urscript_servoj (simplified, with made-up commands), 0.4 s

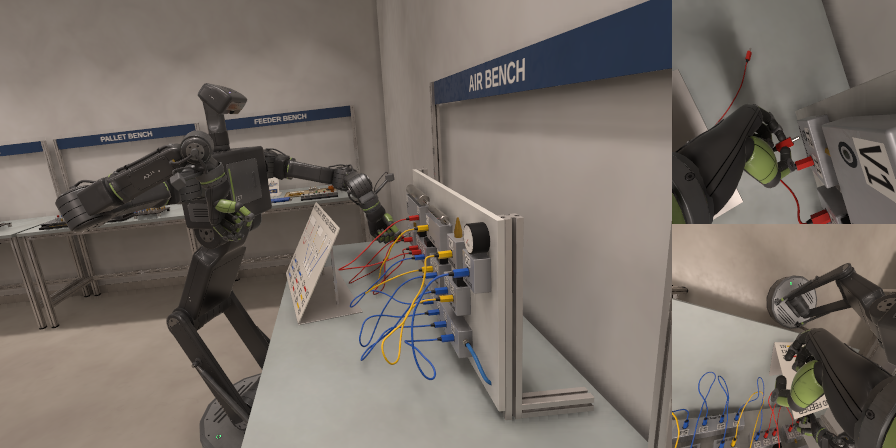R joints 90 88 -67 116 112 -96 -152, 375 -363 321, 67 28 -69, -73 11 -67, 15, tips 17 26 107, 17 68 108, 6 44 74, -10 40 66, -21 39 60. L joints 73 19 -77 82 -131 96 13, 603 90 157, 69 -25 -68, 35 -71 61, 3, tips 18 -34 106, 19 -58 108, 6 -45 65, -10 -43 58, -22 -41 53. Torso joints 460. Base. Camera 968 -1085 554, -43 87 -25, 90 42 -11
right: servoj([1.5651, 1.5320, -1.1686, 2.0333, 1.9567, -1.6819, -2.6552])
right: rq_move(216)
right: set_thumb([0.017, 0.026, 0.107])
right: set_index([0.017, 0.068, 0.108])
right: set_middle([0.006, 0.044, 0.074])
right: set_ring([-0.010, 0.040, 0.066])
right: set_little([-0.021, 0.039, 0.060])
left: servoj([1.2726, 0.3249, -1.3484, 1.4285, -2.2890, 1.6751, 0.2352])
left: rq_move(248)
left: set_thumb([0.018, -0.034, 0.106])
left: set_index([0.019, -0.058, 0.108])
left: set_middle([0.006, -0.045, 0.065])
left: set_ring([-0.010, -0.043, 0.058])
left: set_little([-0.022, -0.041, 0.053])
set_torso([0.460])
set_base([0.000, 0.000, 0.0000])

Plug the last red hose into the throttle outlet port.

right: set_middle([0.006, 0.044, 0.075])
left: servoj([1.2713, 0.3303, -1.3482, 1.4354, -2.2884, 1.6760, 0.2361])
left: rq_move(255)
left: set_thumb([0.018, -0.036, 0.104])
left: set_index([0.019, -0.054, 0.106])
left: set_middle([0.006, -0.045, 0.064])
left: set_ring([-0.010, -0.043, 0.057])
